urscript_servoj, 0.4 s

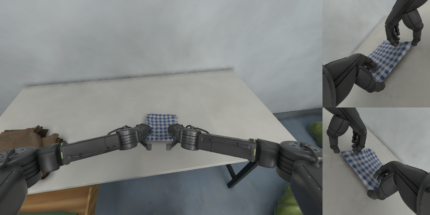R joints 55 34 -89 99 14 -52 73, 528 -52 841, 12 8 -99, 95 28 14, 37, tips 13 15 105, 18 64 105, 3 65 105, -11 66 103, -23 67 92. L joints 51 37 -84 100 15 -51 68, 527 69 841, 12 -8 -99, -95 29 -14, 36, tips 13 -16 104, 18 -64 106, 3 -65 105, -11 -66 102, -23 -67 92. Torso joints 782. Base. Head 0 46. Camera 135 0 1453, 70 0 -72, 0 -100 0
servoj([0.9536, 0.5937, -1.5565, 1.7305, 0.2469, -0.9147, 1.2711]) # right
rq_move(138) # right
set_thumb([0.013, 0.015, 0.105]) # right
set_index([0.018, 0.064, 0.105]) # right
set_middle([0.003, 0.065, 0.105]) # right
set_ring([-0.011, 0.066, 0.103]) # right
set_little([-0.023, 0.067, 0.092]) # right
servoj([0.8912, 0.6407, -1.4726, 1.7506, 0.2667, -0.8927, 1.1816]) # left
rq_move(141) # left
set_thumb([0.013, -0.016, 0.104]) # left
set_index([0.018, -0.064, 0.106]) # left
set_middle([0.003, -0.065, 0.105]) # left
set_ring([-0.011, -0.066, 0.102]) # left
set_little([-0.023, -0.067, 0.092]) # left
set_torso([0.782])
set_base([0.000, 0.000, 0.0000])
set_head([0.0008, 0.7980])

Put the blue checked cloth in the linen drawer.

servoj([0.9340, 0.5376, -1.5700, 1.6319, 0.2277, -0.8996, 1.2539]) # right
rq_move(137) # right
set_thumb([0.013, 0.014, 0.105]) # right
set_index([0.017, 0.064, 0.105]) # right
set_middle([0.003, 0.064, 0.105]) # right
set_ring([-0.011, 0.065, 0.102]) # right
servoj([0.8850, 0.5838, -1.5054, 1.6564, 0.2271, -0.8811, 1.1886]) # left
rq_move(136) # left
set_thumb([0.012, -0.015, 0.104]) # left
set_base([0.000, 0.000, -0.0001])
